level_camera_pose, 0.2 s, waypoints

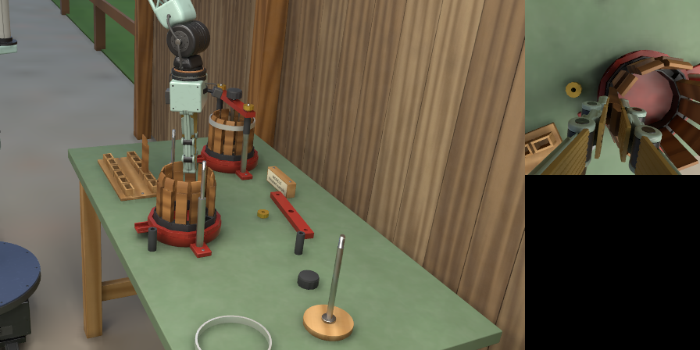R -137 664 1541, 6 100 -2, -6 -1 -100, 13. Base. Camera 832, 4 40 91, 100 -9 0
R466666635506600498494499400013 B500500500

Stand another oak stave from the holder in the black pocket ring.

R465666635506600498494498400000
